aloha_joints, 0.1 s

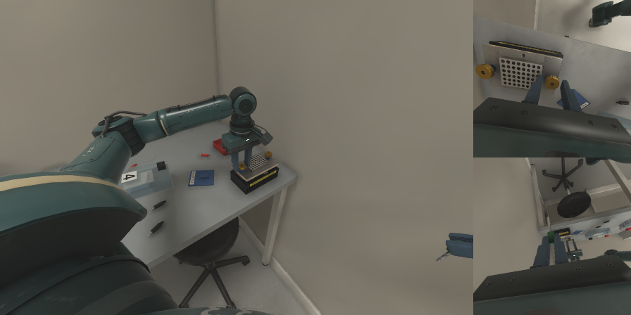R joints 112 70 -106 124 118 -49 -25, 409 -147 190, 21 67 -71, -95 32 2, 10. L joints 75 56 -68 99 83 -100 109, 473 299 92, 1 0 -100, -93 36 -1, 35. Torso joints 315. Base. Head 36 37. Camera 100 51 457, 65 47 -60, 58 -81 0
[1.304, 0.980, -1.183, 1.724, 1.446, -1.746, 1.909, 0.32, 1.962, 1.216, -1.843, 2.156, 2.053, -0.856, -0.437, 0.09, 0.315, 0.000, 0.000, 0.000, 0.623, 0.643]

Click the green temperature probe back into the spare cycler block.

[1.311, 0.979, -1.179, 1.724, 1.452, -1.755, 1.910, 0.32, 1.960, 1.201, -1.842, 2.153, 2.047, -0.848, -0.425, 0.00, 0.315, 0.000, 0.000, 0.000, 0.622, 0.643]
